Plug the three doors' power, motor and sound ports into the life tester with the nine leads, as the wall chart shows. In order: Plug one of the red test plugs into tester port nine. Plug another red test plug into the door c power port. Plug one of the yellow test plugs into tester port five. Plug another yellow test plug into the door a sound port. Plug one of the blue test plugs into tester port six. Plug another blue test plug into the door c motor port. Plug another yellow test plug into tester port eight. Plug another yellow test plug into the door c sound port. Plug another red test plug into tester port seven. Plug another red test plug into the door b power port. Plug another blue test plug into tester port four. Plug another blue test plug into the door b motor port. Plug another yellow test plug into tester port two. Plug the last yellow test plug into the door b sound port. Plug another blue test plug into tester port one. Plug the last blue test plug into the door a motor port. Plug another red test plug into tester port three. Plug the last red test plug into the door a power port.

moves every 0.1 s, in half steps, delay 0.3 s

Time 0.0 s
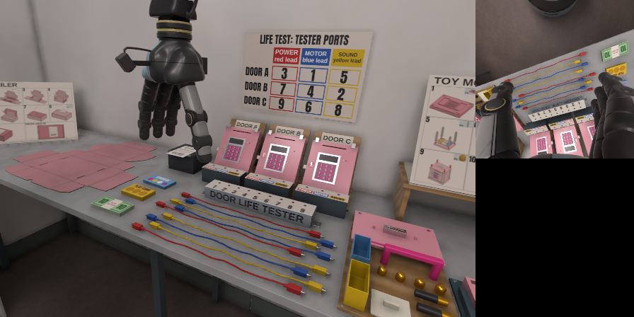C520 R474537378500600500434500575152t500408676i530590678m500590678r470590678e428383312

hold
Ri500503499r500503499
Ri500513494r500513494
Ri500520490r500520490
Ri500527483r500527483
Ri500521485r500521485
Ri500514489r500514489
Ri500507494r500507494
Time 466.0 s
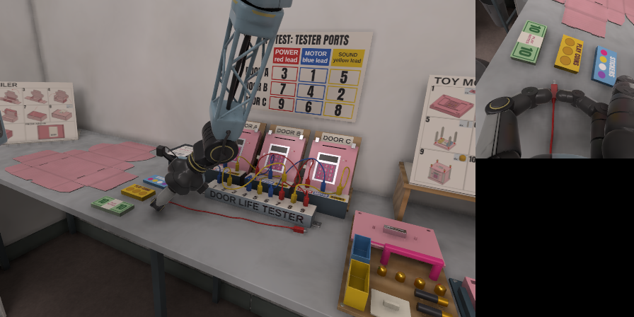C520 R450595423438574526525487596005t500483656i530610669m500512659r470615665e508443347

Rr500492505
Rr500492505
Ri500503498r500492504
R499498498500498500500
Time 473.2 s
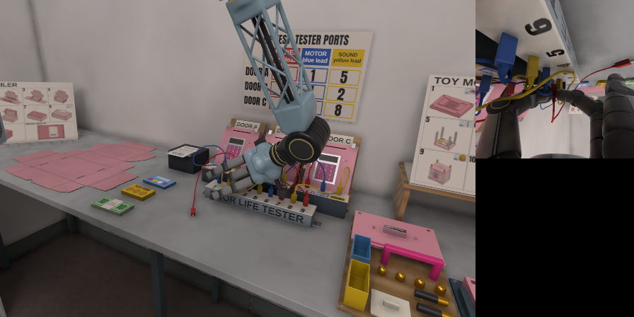C520 R507584434449562559424498435005t500484658i530604673m500512661r470594676e482443372

Rt500513493m500479487
Rt500514492m500477485
R500506500t500516491m500474483
hold
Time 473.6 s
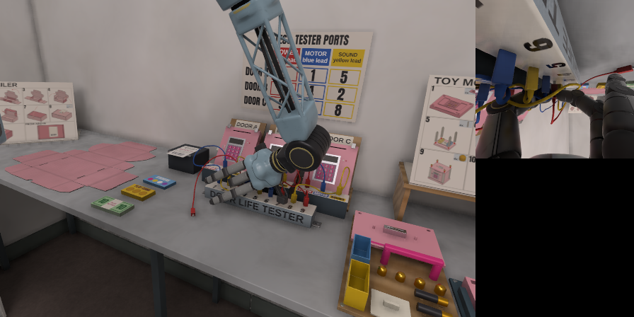C520 R507586434448561560424499435005t500484658i530604673m500512660r470595676e483446372

hold
R500510500500490500500
R501514502500480500500
R502514503498474501500
R500514503498478501500
R498516501500496500500
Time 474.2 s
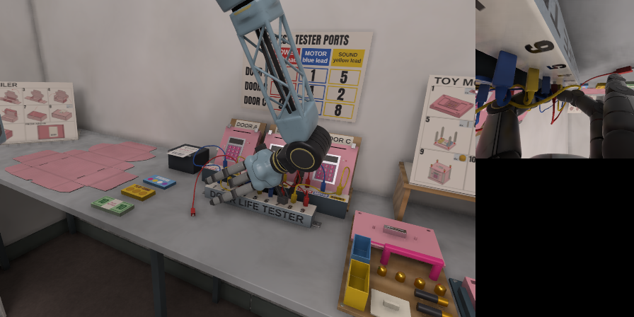C520 R507586434445561557427499431005t500484658i530604673m500512660r470595676e484448372

R497516500500514500500
R496516498500524500500
R494518499498524501500
R496516501498516501500
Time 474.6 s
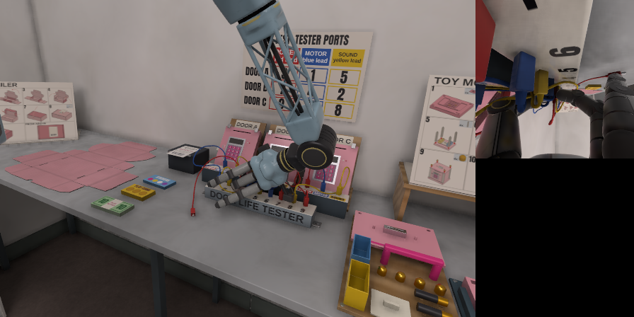C520 R507587434441561552433499426005t500485657i530605673m500513660r470595676e485450372

hold
R498514501
R498510501
hold
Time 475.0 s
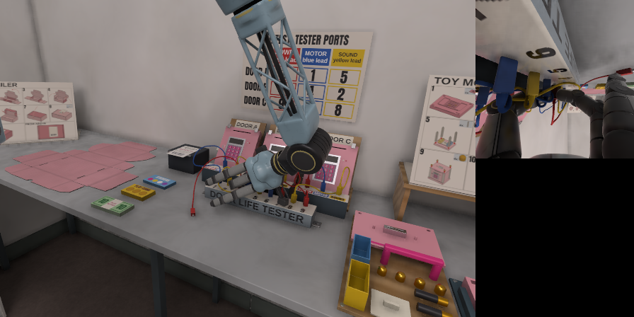C520 R507587434448561560424499435005t500484657i530605673m500513660r470595676e484447371

hold
R497512502500492500500
R496512505500480500500
R496514505500474500500
R496516505498478501500
R495518504498496501500
